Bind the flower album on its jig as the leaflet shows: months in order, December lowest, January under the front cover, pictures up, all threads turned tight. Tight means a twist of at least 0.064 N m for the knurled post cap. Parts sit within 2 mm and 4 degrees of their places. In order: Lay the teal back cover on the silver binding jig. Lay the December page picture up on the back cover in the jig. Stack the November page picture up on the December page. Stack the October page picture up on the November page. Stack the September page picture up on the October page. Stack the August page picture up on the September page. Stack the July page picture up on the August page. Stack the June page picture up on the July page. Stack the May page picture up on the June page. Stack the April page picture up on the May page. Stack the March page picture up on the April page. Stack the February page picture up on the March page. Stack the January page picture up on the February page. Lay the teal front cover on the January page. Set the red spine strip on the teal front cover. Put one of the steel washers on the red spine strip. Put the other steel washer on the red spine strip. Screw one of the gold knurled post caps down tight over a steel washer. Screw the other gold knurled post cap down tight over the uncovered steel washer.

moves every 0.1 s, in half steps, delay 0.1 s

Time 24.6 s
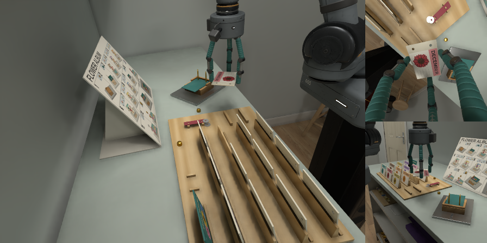C536 R530585428500600500403500476087e566478390

R473500540500418500500e476514530
R473500540500416500500
R473500540500416500500
R471500540500418502500
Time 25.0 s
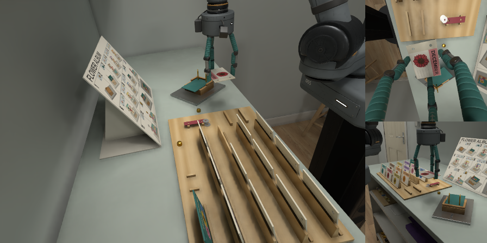C536 R524585436500600500436500423087e560481397

R473500540500418502500
R473500540502416502500
R473500538502418500500
R473500538500418500500
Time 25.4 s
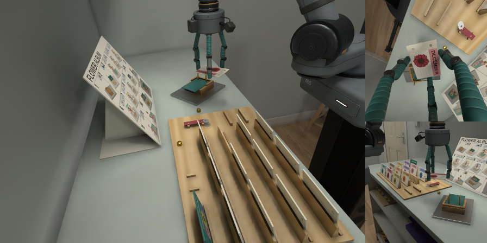C536 R518585445500600500494500400087e555483405

R473500540500418500500
R473500540500418502500
R473500540500416502500
R473500540500416502500
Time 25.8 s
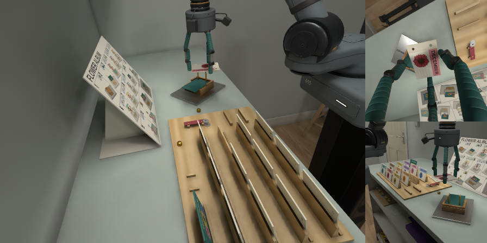C536 R512585454500600500554500416087e550485413

R473500540500418500500
R473504540500422500500
R478522531500438502500
R487542520500456502500
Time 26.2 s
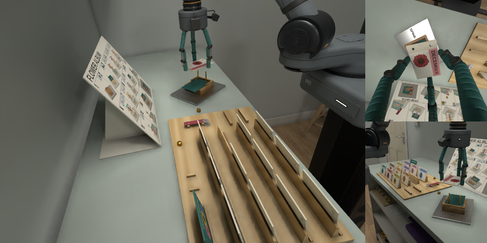C536 R507586462501600499592499461087e545487422

R493544509502476502500e485522510
R496534503
R500516500
hold
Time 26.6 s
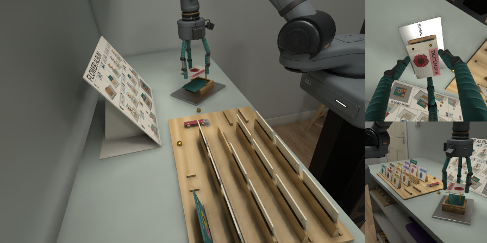C536 R505594464500600500597500475087e542492426

hold
hold
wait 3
R498504498500498498500
R496508497498498498500
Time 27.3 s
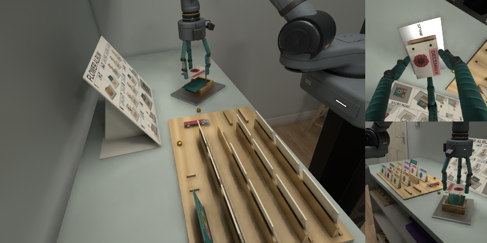C536 R506594464500600500597500475087e542492425

R496510499
R498512500
R500508500
hold
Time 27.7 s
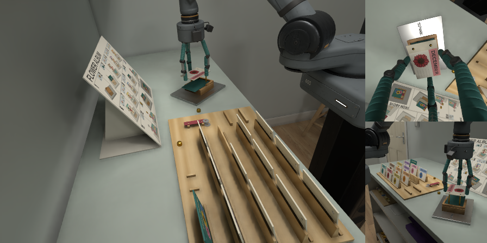C536 R505596464501600499597499476087e540493426

hold
R500518500
R500534498
R500540498
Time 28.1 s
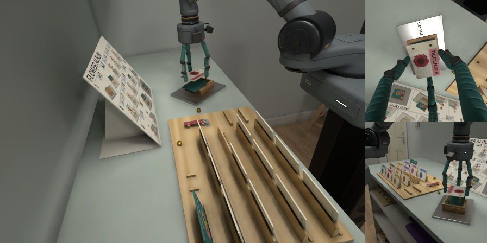C536 R505599464501600499597499476087e539495427

R500536500
R500522500
hold
hold
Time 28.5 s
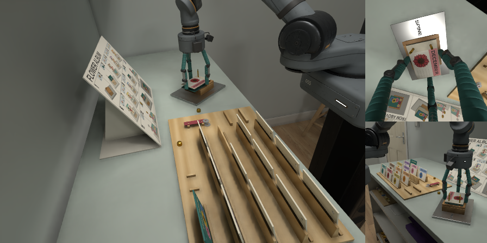C536 R505605464501600499597499475087e538497428

R500502500500498500511
hold
hold
hold
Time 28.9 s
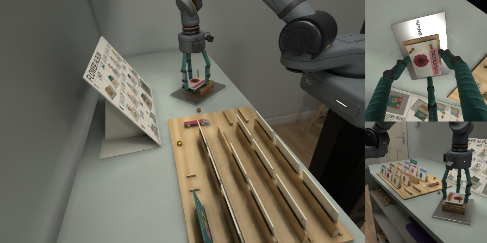C536 R505605464500600500597500476091e538497428

hold
hold
hold
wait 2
R500476500
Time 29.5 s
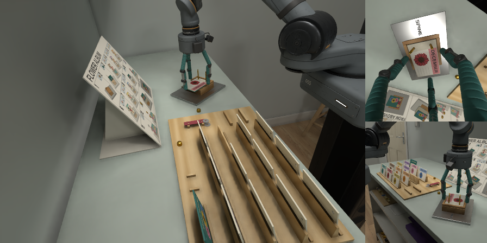C536 R505605464500600500597500476098e538497428

R501452496500502500497
R505432479500508500500
R512428456502514498491
R517452419503526496500
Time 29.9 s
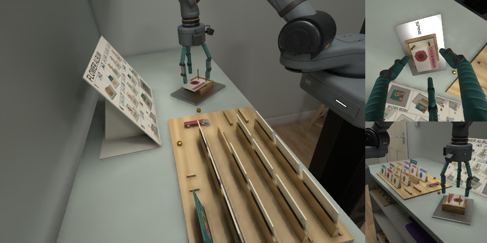C536 R505596462500600500596500474095e541492425

R525484390505536495491
R530498375505540495500
R531500373505540495491
R532500377503542496500
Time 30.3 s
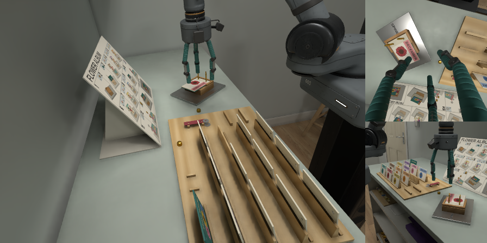C536 R510590441502600503587500451083e548484406

R532498377503542494491
R530498375505540493500
R530500375505540495491
R530500375503542496500
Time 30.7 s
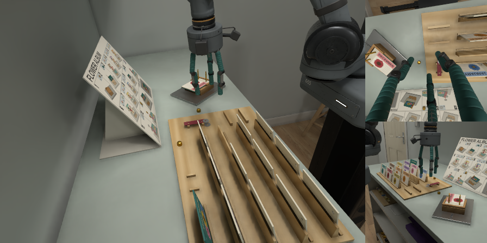C536 R516589414507600506568500427071e555481387

R530498377503542496491e527500430
R530498379503540496500e527504432
R532498377505540495491
R530498377505540495500
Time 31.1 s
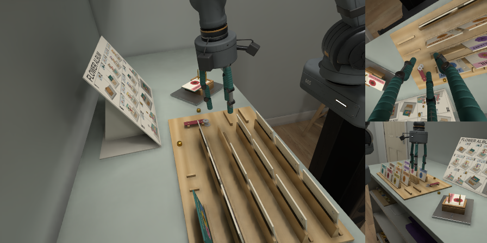C536 R522589386512599507543502410058e561481371

R528498377503542496491
R528498377504542497500
R530498377504540497491
R530498375503540496500
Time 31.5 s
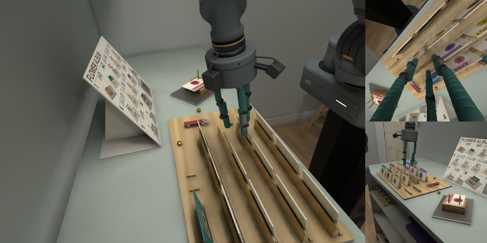C536 R528589359517598508513506401046e565482358

R528498375503542496491
R528498377504542497500
R527498383504540497494
R525500400502532498500
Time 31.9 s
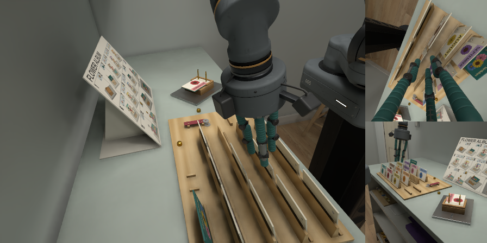C536 R535588329522597506479511403032e566486343

R518504423500526498500
R510512456500516500500
R506520487
R502516500
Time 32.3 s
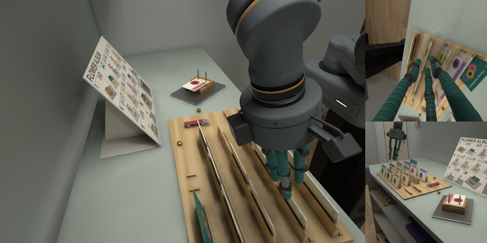C536 R539589315524597505464513408030e566488338

hold
hold
hold
R500500500
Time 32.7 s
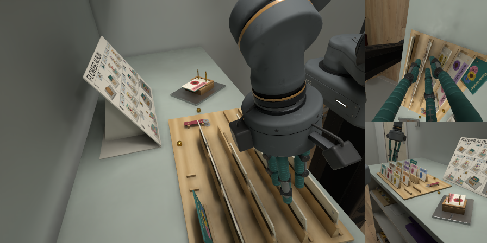C536 R539591315524597504464513408030e566489337

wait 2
R502516500500500498500
R506532497500500498490
R508536499498500500500
R510530501498502502500
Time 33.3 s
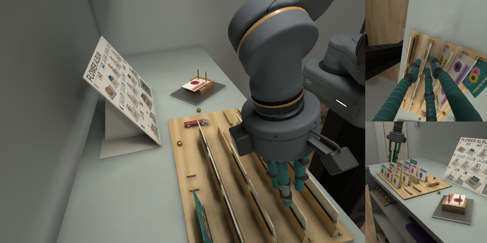C536 R540595315525597504464513408030e565490336

R508516501
R504504499500500502500
hold
R498500500500500500480
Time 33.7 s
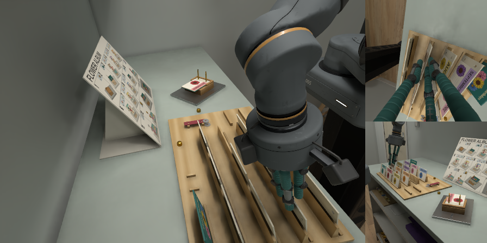C536 R542599315524597503463512408020e566491336

hold
R500500500
hold
hold
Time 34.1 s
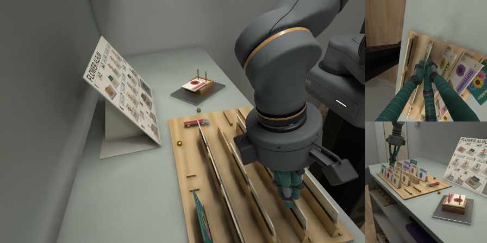C536 R541599315524597503463512408009e565491336

hold
hold
hold
hold
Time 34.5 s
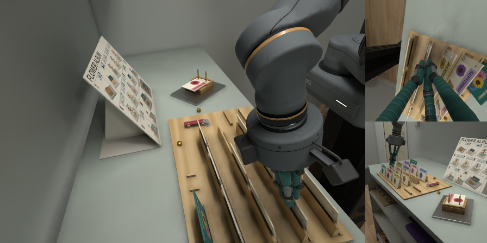C536 R541599315524597503463512408007e565491336

hold
R500478500
R500452500
R500424502e530476516
R501408508500502498500
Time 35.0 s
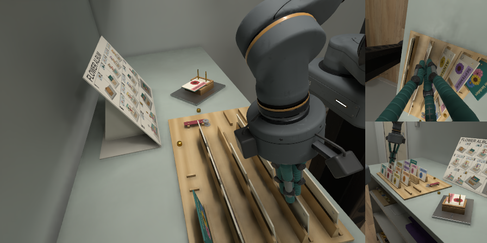C536 R541594315524597503463512408007e567489337

R501422540497518494500
R498450577494534489500
R498478605490546485500
R500496617490552483500
